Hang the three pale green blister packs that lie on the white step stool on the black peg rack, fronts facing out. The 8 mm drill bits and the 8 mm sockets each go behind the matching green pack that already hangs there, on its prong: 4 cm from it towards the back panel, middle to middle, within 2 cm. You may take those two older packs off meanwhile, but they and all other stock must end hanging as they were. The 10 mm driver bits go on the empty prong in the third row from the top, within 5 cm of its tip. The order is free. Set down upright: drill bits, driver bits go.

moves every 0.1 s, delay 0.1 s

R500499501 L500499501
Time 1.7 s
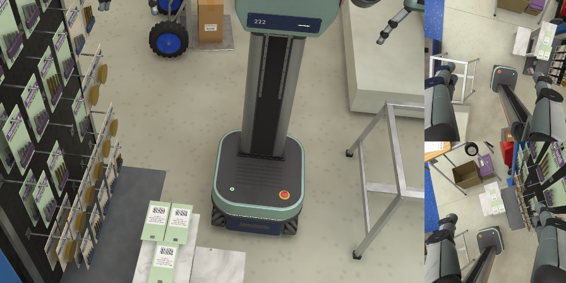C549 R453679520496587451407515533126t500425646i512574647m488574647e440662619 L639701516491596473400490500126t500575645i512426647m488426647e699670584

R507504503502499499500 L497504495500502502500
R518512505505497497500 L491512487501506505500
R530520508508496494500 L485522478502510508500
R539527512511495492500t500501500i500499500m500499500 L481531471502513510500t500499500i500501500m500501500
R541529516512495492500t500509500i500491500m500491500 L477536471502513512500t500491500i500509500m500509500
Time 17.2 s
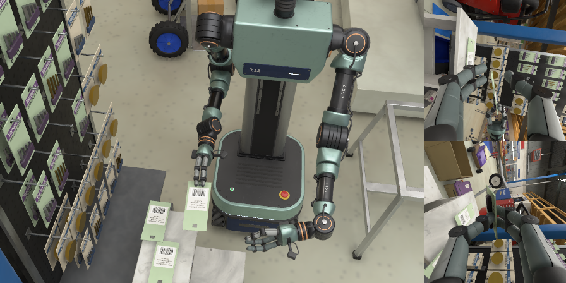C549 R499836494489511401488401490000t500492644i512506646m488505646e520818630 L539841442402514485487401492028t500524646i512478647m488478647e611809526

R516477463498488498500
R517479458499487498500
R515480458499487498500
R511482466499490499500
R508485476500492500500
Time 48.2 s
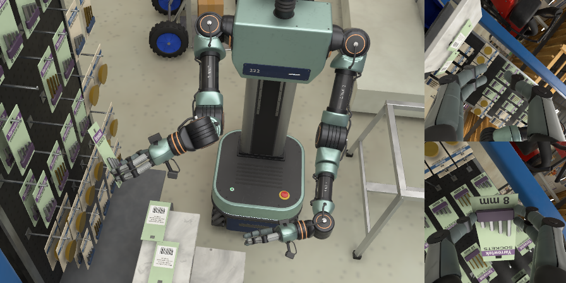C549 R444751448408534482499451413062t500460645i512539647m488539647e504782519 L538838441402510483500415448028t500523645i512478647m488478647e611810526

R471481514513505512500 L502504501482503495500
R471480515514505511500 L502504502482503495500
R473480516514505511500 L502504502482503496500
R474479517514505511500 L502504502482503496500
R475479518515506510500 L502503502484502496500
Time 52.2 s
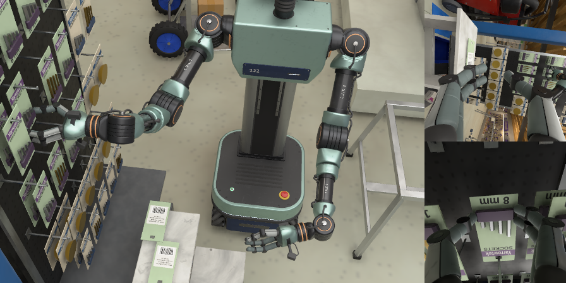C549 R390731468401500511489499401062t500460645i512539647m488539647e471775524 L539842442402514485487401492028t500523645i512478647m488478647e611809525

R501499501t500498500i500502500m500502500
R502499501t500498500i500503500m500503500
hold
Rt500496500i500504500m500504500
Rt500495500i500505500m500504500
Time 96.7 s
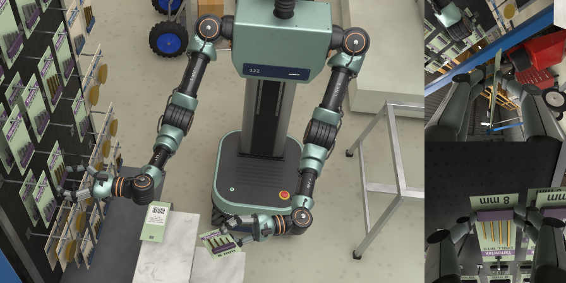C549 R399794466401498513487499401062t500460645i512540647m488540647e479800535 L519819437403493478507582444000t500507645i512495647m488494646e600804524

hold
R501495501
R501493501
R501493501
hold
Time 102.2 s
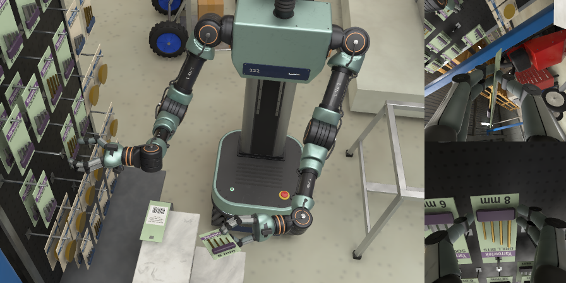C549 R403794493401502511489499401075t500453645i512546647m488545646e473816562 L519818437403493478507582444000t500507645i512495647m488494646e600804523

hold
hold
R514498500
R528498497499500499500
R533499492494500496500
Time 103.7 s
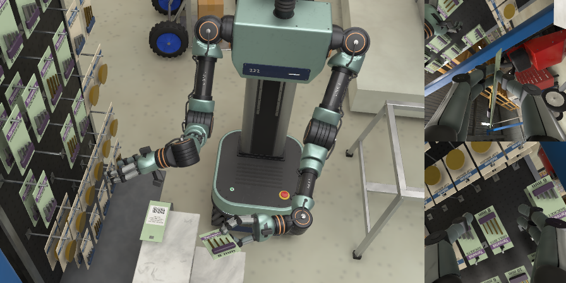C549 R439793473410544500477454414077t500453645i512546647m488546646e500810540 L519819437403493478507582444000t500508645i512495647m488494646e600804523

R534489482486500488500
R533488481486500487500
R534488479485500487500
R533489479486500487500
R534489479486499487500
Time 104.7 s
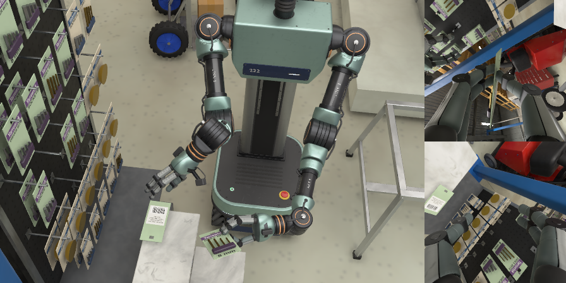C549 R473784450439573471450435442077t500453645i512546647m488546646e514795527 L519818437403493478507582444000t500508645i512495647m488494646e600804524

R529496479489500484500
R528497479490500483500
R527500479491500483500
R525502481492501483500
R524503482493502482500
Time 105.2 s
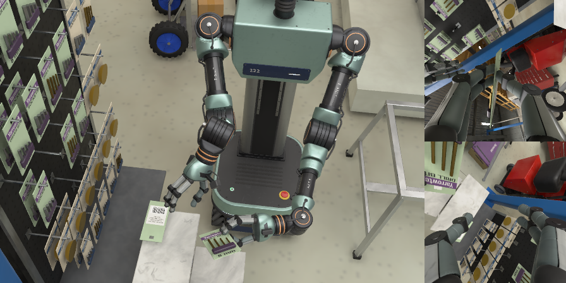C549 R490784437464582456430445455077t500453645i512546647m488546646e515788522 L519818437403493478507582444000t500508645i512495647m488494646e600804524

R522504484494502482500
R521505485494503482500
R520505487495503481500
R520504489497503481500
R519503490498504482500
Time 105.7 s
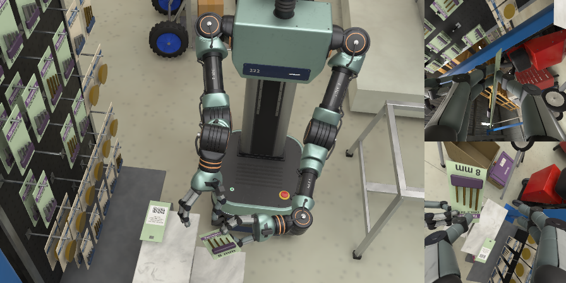C549 R501787429487586450414466463077t500453645i512546647m488546646e512786521 L519818437403493478507582444000t500508645i512495647m488494646e600804524

R519502491499504481500
R519500493500504482500
R517500495500504483500
R514499496500503486500
R510499498500502489500
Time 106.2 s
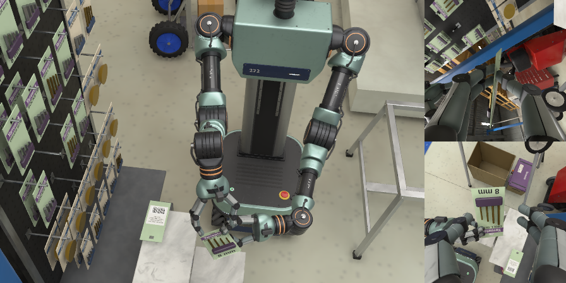C549 R512788424513585450404498471077t500453645i512546647m488546646e508783519 L519818437403493478507582444000t500508645i512495647m488494646e600804524

R505498499500501494500
R502499501
R501498501500500500500
hold
R501501500
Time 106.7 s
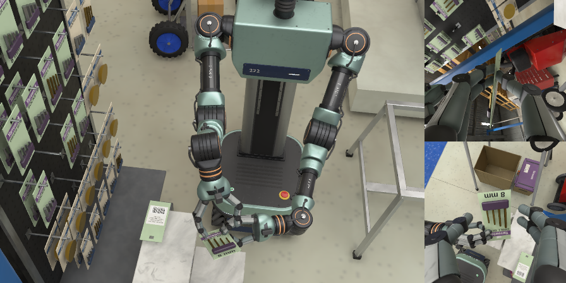C549 R513788424517585450404503472077t500453645i512546647m488546646e507783519 L519818437403493478507582444000t500508645i512495647m488494646e600804524

R502510497498498500500
R503520493496496499500
R503525490496497499500
R504524489497498499500
R505519490
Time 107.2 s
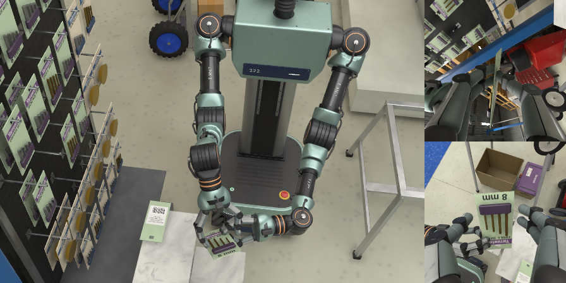C549 R515796420520582447405502468077t500453645i512546647m488546646e507786521 L519819437403493478507582444000t500508645i512495647m488494646e600804524

R504514492
R503507496
hold
hold
hold
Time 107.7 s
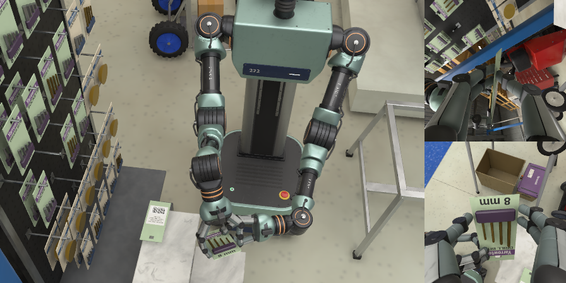C549 R516802417521582446406503467077t500453645i512546647m488546646e508787521 L519818437403493478507582444000t500508645i512495647m488494646e600804524

Rt500505500i500496500m500496500
Ri500495500m500495500
Rt500505500m500495500
Rt500505500i500495500m500495500
Rt500505500i500495500m500495500
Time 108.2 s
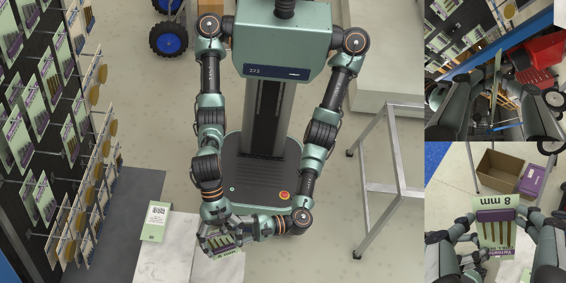C549 R516802417521582446406503467068t500457645i512542647m488542646e508787521 L519819437403493478507582444000t500508645i512495647m488494646e600804524

Ri500495500m500495500
Rt500501500i500499500m500499500
Rt500505500i500497500m500496500
Rt500510499i500494499m500493499
Rt500512498i500491499m500491499
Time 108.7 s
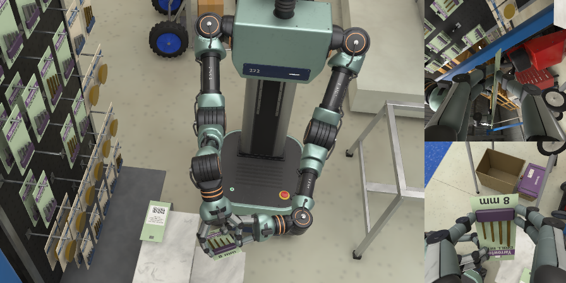C549 R516802417521582446406503467064t500459646i512540647m488540647e508787521 L519819437403493478507582444000t500508645i512495647m488494646e600804524

hold
Rt500512498i500490499m500490499
hold
hold
Lt500490495i500510495m500507497
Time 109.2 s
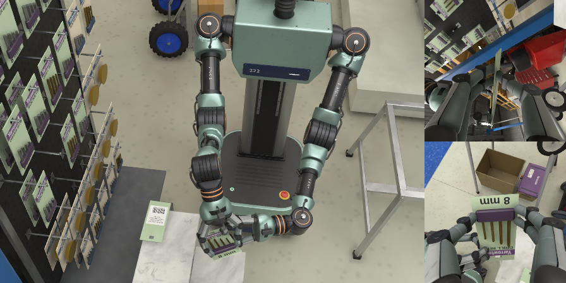C549 R516802417521582446406503467063t500460645i512540647m488540646e508787521 L519819437403493478507582444000t500508645i512495647m488494646e600804524

Lt500499500i500501500m500501500
Lt500502500i500499500m500498500
Lt500503500i500497500m500497500
Lt500504499i500497499m500496499
Lt500508500i500490499m500492500
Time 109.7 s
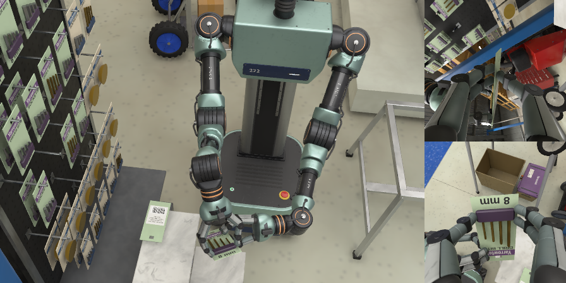C549 R516802417521582446406503467062t500460645i512539647m488540646e508787521 L519818437403493478507582444001t500511645i512492647m488492646e600804524

Lt500513500i500486499m500487500
Li500488500
Lt500506500
hold
L507499503
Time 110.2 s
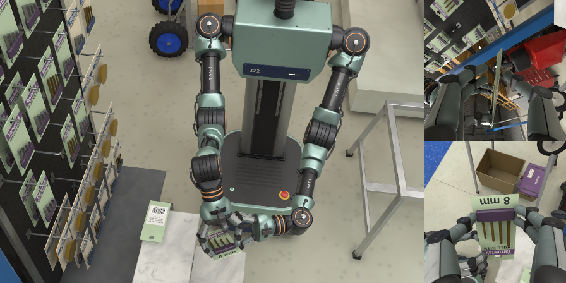C549 R516802417521582446406503467062t500460645i512539647m488540646e508787521 L519818437403493478507582444027t500523645i512479646m488479646e600804524

L520500506
R495498500 L532501509
R485497499501499501500 L538502510499500500500
R477496501504498505500 L532503508495500498500
R474495507507497510500 L521504505488500496500
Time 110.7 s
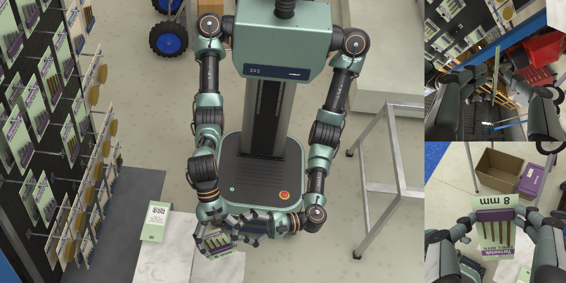C549 R510802416519584449406501466062t500460645i512539647m488540646e504784520 L534820440403494478508581441028t500523645i512479647m488478646e607812530

R475495512509496513500 L509504503483500495500
R475495513511495513500 L503504502482500495500
R475495514512495514500 L501505501482499495500
R475495514512495515500 L501505500481499495500
R476496514511495515500 L501505501481500494500
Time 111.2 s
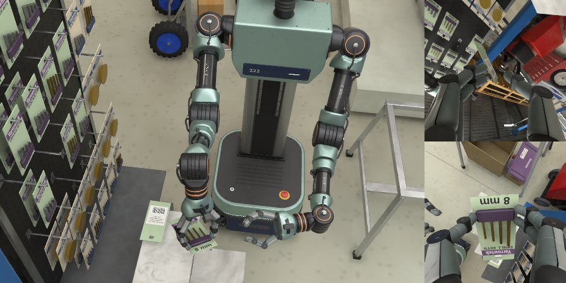C549 R496800423501595467411486456062t500460645i512539647m488540646e502775516 L536823440402496479515556419028t500523645i512479647m488478646e609813530

R476495513511495514500 L501504501482500494500
R476496514511495514500 L501504501482500494500
R477496514511495514500 L501504501482500495500
R477497514511495514500 L501505501482500495500
R476495514511495515500 L501505501482500494500
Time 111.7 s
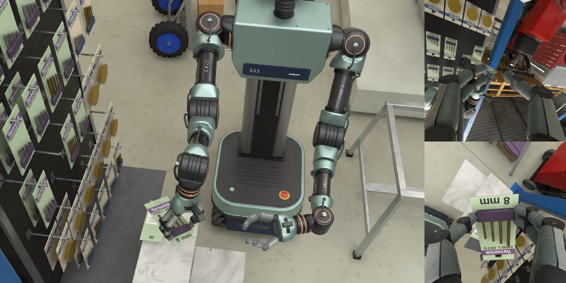C549 R484799430480597484420475445062t500460645i512539647m488540646e501769514 L537826441402499480519527406028t500523645i512479647m488478646e609812530

R476496514511495515500 L501504501482501494500
R476496514511495515500 L501504501482501495500
R477497514511495514500 L501504501482501495500
R476497514512495514500 L501505501482501495500
R476497515512495515500 L501504501481501495500
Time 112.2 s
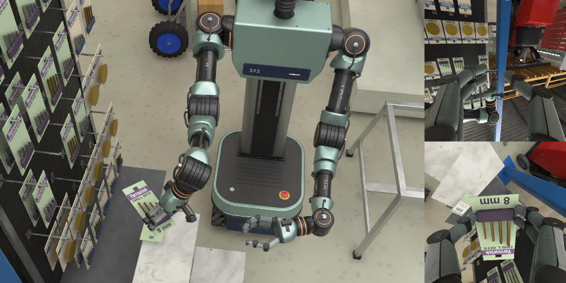C549 R469797437454589502435468431062t500460645i512539647m488540646e501765513 L537829440402502481519489402028t500523645i512479647m488478646e610811528

R476497515511495515500 L501505502481501495500
R476498515511495515500 L501505502482501495500
R475497515511495515500 L501504501482501495500
R476497515511495515500 L501504501482501494500
R476498515511495515500 L501504502481501494500
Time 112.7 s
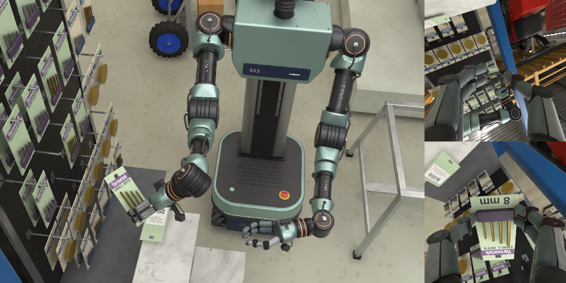C549 R455796445431571514451468419062t500460645i512539647m488540646e501771515 L537833440402506482514455412028t500523645i512479647m488478646e610811528

R476498514511495514500 L501504502482502495500
R475498515512495514500 L501504501482502495500
R475497515511495515500 L502504501482502495500
R475498515511495515500 L502505502481502495500
R475498515511495515500 L502504502481502495500
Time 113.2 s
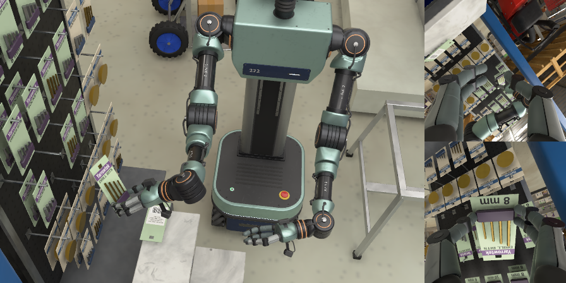C549 R441795452414548519467476409062t500460645i512539647m488540646e500782519 L538836441402509483506427432028t500523645i512479647m488478646e610810527

R475498515511495515500 L501504502482502496500
R475498516511495515500 L501505502482503495500
R475498515511495514500 L501505502482503495500
R475498515511495514500 L502504501482502496500
R475498515511495515500 L502504501481502496500
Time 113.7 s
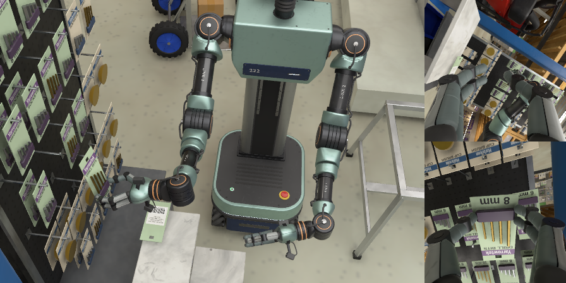C549 R429794458404523517479487403062t500460645i512539647m488540646e497793525 L538839441402511484497410457028t500523645i512479647m488478646e611810526

R474498515511495514500 L502503502481503495500
R472498514510496512500 L502503502482503495500
R472498511507497509500 L502503502485503496500
R474499507 L501503501488502497500
R481498504500499502500 L501501501492501498500
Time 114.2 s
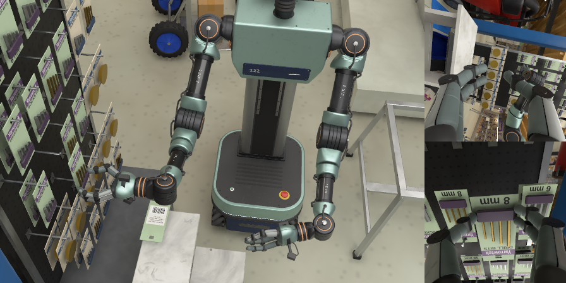C549 R412793465401500512488500401062t500460645i512539647m488540646e487803535 L539842442402514485488401489028t500523645i512479647m488478646e611809525

hold
R500499502500500500500
L501499501
hold
hold
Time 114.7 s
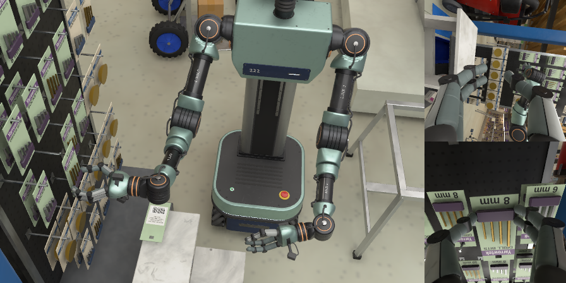C549 R410793465401499512488500401062t500460645i512539647m488540646e486803536 L539842442402514485487401492028t500523645i512479647m488478646e611809525

R498498501
R496498501
R492498501499500500500
R490498502
R488498503
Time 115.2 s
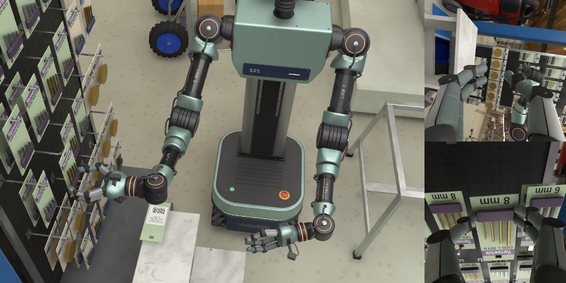C549 R408793465401499512488499401062t500460645i512539647m488540646e485802536 L539842441402514485487401492028t500523645i512479647m488478646e611809525

R489498503
R489498503
R490498502
R494498502
hold
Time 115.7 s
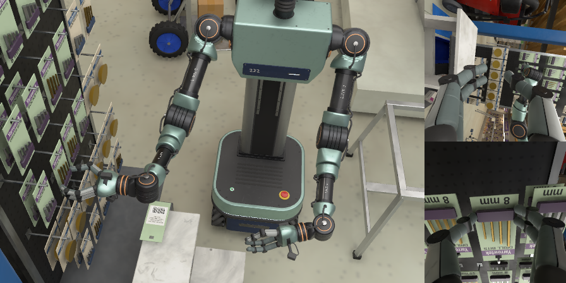C549 R402793466401499512488499401062t500460645i512539647m488540646e481801536 L539842442402514485487401492028t500523645i512479647m488478646e611809525

hold
hold
R491499502
R482499503500499501500
R478499504
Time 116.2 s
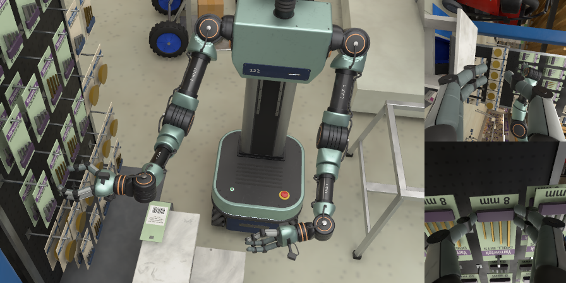C549 R399793466401499512488499401062t500460645i512539647m488540646e480800536 L539842441402514485487401492028t500523645i512479647m488478646e611809525

R479500504
R483500504
R490502502t500509499i500493499m500493499
R496501502t500503500i500498500m500498500
Rt500499500i500501500m500501500
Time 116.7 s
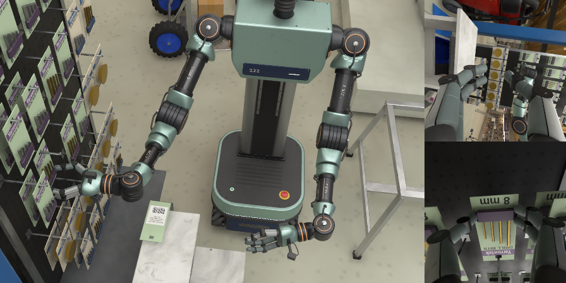C549 R390794468401498511489499401063t500460645i512540647m488540646e474798537 L539842441402514485487401492028t500523645i512479647m488478646e611809525

R501498501t500498500i500502500m500502500
Rt500497500i500503500m500503500
hold
Rt500496500i500504500m500504500
Rt500495500i500504500m500504500
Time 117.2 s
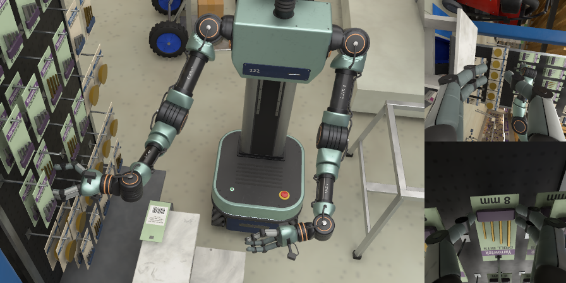C549 R390794468401498511489499401070t500456645i512543647m488543646e474798536 L539842442402514485487401492028t500523645i512479647m488478646e611809525

hold
hold
hold
hold
R515499500
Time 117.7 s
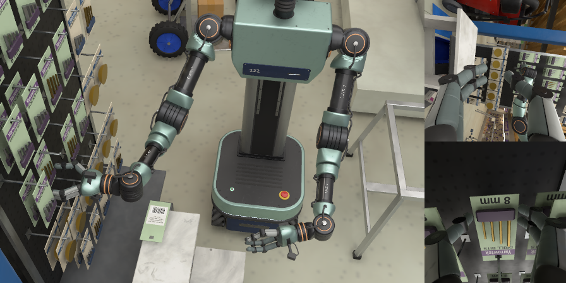C549 R390794468401499511489499401077t500453645i512546647m488546646e474798536 L539842442402514485487401492028t500523645i512479647m488478646e611809525

R529499498
R538499497
R540499498
R544499503500500501500
R547499511501500501500
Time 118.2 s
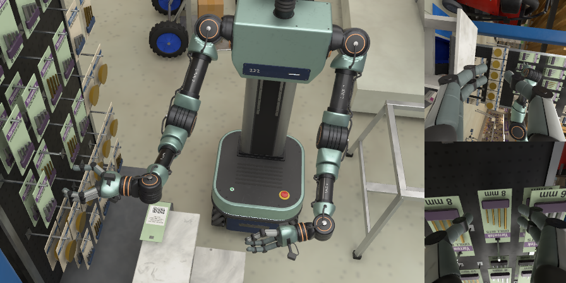C549 R409794467401498511489499401077t500453645i512546647m488546646e485804538 L539842441402514485487401492028t500523645i512479647m488478646e611809525

R545500522501501501500
R539500533500502501500
R516501542
R492501545500502500500
R482500540
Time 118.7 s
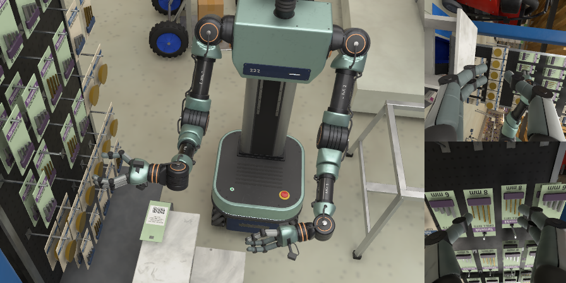C549 R423795482401498512488500401077t500453645i512546647m488546646e493815549 L539842442402514485487401492028t500523645i512479647m488478646e611809525

R483498529
R491497515500500501500
L501499501
hold
hold
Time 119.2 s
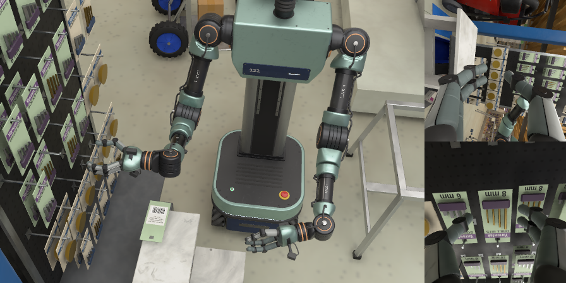C549 R417795491401497512488500401077t500453645i512546647m488546646e486820560 L539842442402514485487401492028t500523645i512479647m488478646e611809525

R490499502
R479498502
R473497503
R474498503
R479498503
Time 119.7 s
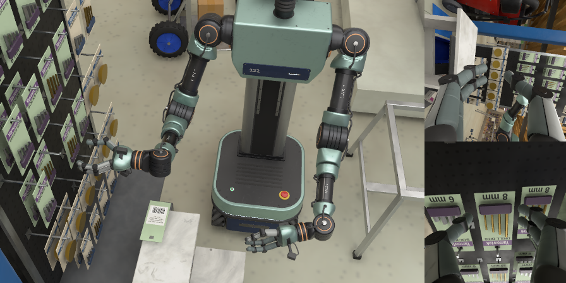C549 R408794492401497512488500401077t500453645i512546647m488546646e480818560 L539842442402514485487401492028t500523645i512479647m488478646e611809525

R484498503
R491498502
hold
hold
Rt500505500i500496500m500496500
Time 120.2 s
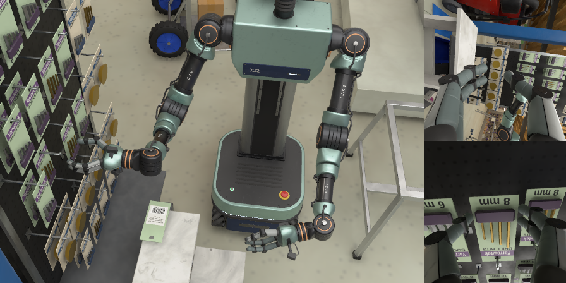C549 R402794493401497512488500401077t500453645i512546647m488546646e474816561 L539842442402514485487401492028t500523645i512479647m488478646e611809525

Ri500495500m500495500
Rt500505500m500495500
Rt500505500i500495500m500495500
Rt500505500i500495500m500495500
Rt500505500i500495500m500495500
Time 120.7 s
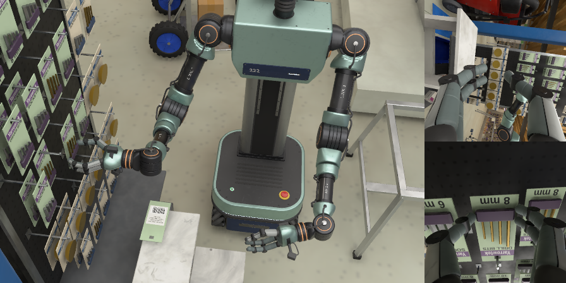C549 R402794493401497512488500401065t500458645i512541647m488541647e474816562 L539842442402514485487401492028t500523645i512479647m488478646e611809525

Rt500501500i500499500m500499500
Rt500505500i500497500m500497500
Rt500510499i500493499m500493499
Rt500512498i500491499m500491499
hold
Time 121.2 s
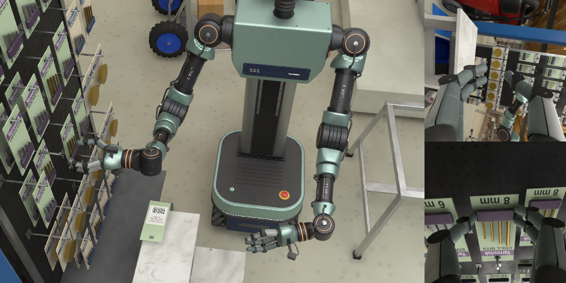C549 R403794493401497512488500401063t500460646i512540647m488540646e474816562 L539842442402514485487401492028t500523645i512479647m488478646e611809525

R501499501t500512498i500490499m500490499
R501498501
R501496501
R501493501
R501493501499500500500
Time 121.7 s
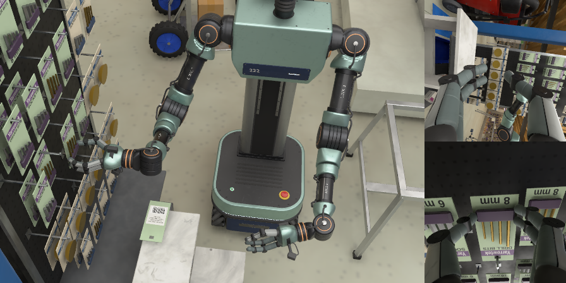C549 R403794493401498512488500401062t500460645i512539647m488539646e474816562 L539842442402514485487401492028t500523645i512479647m488478646e611809525

hold
hold
hold
R503499501
R506498500
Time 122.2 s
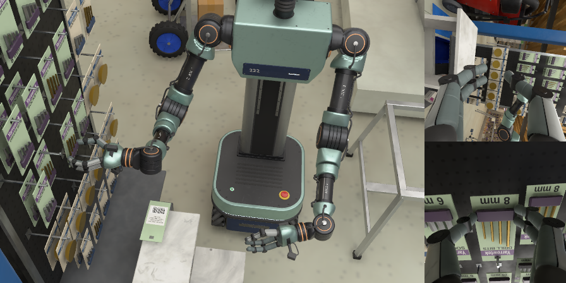C549 R403793493401498512488499401062t500460645i512539647m488539646e474816561 L539842442402514485487401492028t500523645i512479647m488478646e611809525

R511498500
R515498499
R517499499
R517498499
R520499499
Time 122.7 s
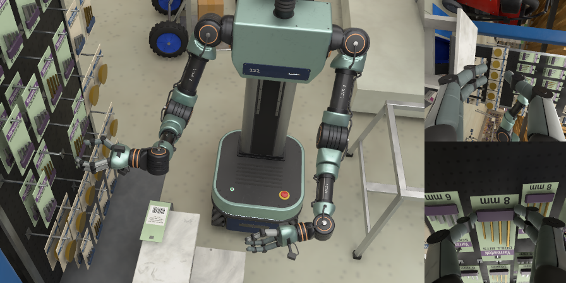C549 R409792492401498512488499401062t500460645i512539647m488539646e478817560 L539842442402514485487401492028t500523645i512479647m488478646e611809525

R523498497
R519498490
R510499482500500500500
R498500471501500499500
R490499463
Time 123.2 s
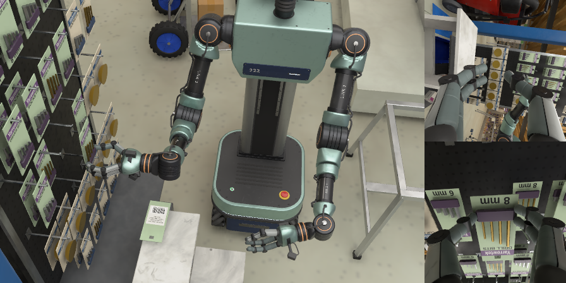C549 R417793484401498512488500401062t500460645i512539647m488539646e487816552 L539842442402514485487401492028t500523645i512479647m488478646e611809525

R488499460500499499500
R488499462500499498500
R491499472
R494498481
R498499490
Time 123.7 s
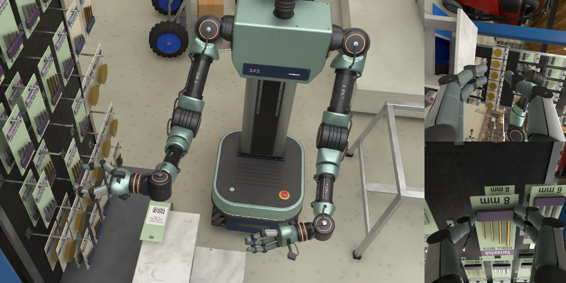C549 R411793466401500512488501401062t500460645i512539647m488539646e486803536 L539842442402514485487401492028t500523645i512479647m488478646e611809525

hold
hold
hold
R498498502
R495497502501499500500
